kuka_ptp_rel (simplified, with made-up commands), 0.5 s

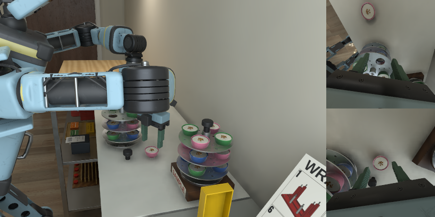R joints 122 37 -110 106 93 -74 -137, 477 -167 63, 0 1 -100, 41 -91 -1, 63. L joints 124 22 -95 93 108 -84 121, 478 42 169, -9 -12 -99, 78 -63 0, 63. Torso joints 441. Camera 139 -879 507, 43 82 -37, 89 -45 5

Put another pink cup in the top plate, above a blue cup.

R: PTP_REL {A1 0.01, A2 -0.01, A3 0.00, A4 0.08, A5 -0.04, A6 0.01, A7 0.10}
L: PTP_REL {A1 -4.31, A2 4.35, A3 -6.16, A4 2.95, A5 -11.20, A6 3.91, A7 -15.27}
